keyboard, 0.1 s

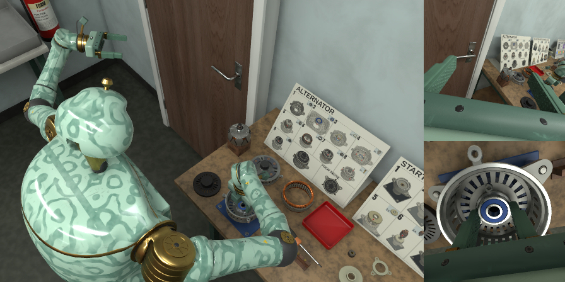R 78 1212 627, 2 100 0, 65 -1 -76, 46. L -365 876 1119, 99 15 1, 3 -12 -99, 110. Base. Camera 1283, -2 80 60, 100 3 0

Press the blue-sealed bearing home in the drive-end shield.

R> f1 x10
